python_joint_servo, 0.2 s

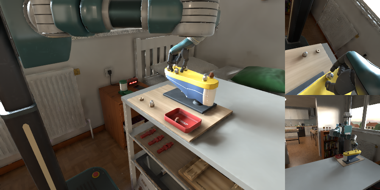R joints 88 52 -94 82 127 -86 -95, 508 -199 162, 0 1 -100, -52 85 0, 15, tips 15 26 124, 15 68 125, 6 43 74, -10 40 66, -22 40 59. Torso joints 691. Base. Camera -50 -673 397, 54 71 -45, 79 -62 -4
arm.servo_j([1.538, 0.903, -1.649, 1.425, 2.213, -1.498, -1.657])
arm.gripper.move(0.015)
arm.move_thumb(0.015, 0.026, 0.124)
arm.move_index(0.015, 0.068, 0.125)
arm.move_middle(0.006, 0.043, 0.074)
arm.move_ring(-0.010, 0.040, 0.066)
arm.move_little(-0.022, 0.040, 0.059)
torso.move(0.691)
base.move(0.000, 0.000, 0.000)

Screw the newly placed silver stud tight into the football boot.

arm.servo_j([1.530, 0.768, -1.634, 1.317, 2.135, -1.764, -2.009])
arm.move_thumb(0.014, 0.026, 0.124)
arm.move_middle(0.006, 0.043, 0.073)
arm.move_ring(-0.010, 0.040, 0.065)
arm.move_little(-0.022, 0.039, 0.058)
